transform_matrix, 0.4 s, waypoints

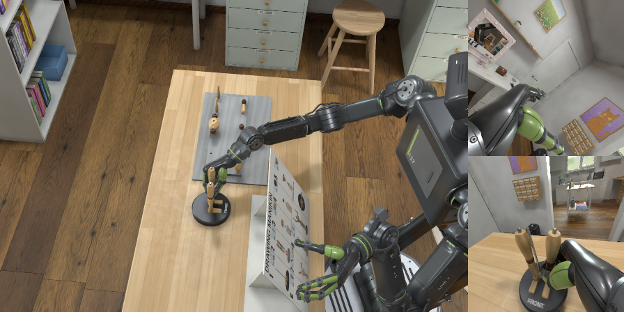R 668 -185 73, 24 66 -71, 96 -28 7, 0, tips 19 44 122, 17 52 123, 7 45 63, -10 43 56, -22 41 51. L 555 306 485, 98 -22 2, -22 -97 -9, 96, tips 15 12 123, 21 -106 124, 4 -106 125, -13 -107 122, -28 -104 102. Base. Camera 839 824 1599, -14 -60 -79, -98 20 3
right matrix: 0.156 0.958 0.242 0.668 0.697 -0.280 0.659 -0.185 0.699 0.066 -0.712 0.073; gripper: 0.000; thumb: 0.019 0.044 0.122; index: 0.017 0.052 0.123; middle: 0.007 0.045 0.063; ring: -0.010 0.043 0.056; little: -0.022 0.041 0.051
left matrix: -0.041 -0.218 0.975 0.555 -0.085 -0.972 -0.221 0.306 0.996 -0.092 0.021 0.485; gripper: 0.096; thumb: 0.015 0.012 0.123; index: 0.021 -0.106 0.124; middle: 0.004 -0.106 0.125; ring: -0.013 -0.107 0.122; little: -0.028 -0.104 0.102
base: 0.000 0.000 0.000

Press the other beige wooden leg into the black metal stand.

right matrix: 0.160 0.957 0.242 0.668 0.699 -0.283 0.657 -0.188 0.697 0.064 -0.714 0.065; thumb: 0.019 0.067 0.111; index: 0.021 0.029 0.111; ring: -0.011 0.043 0.056; little: -0.021 0.041 0.051
left matrix: -0.040 -0.218 0.975 0.555 -0.085 -0.972 -0.221 0.305 0.996 -0.092 0.020 0.485
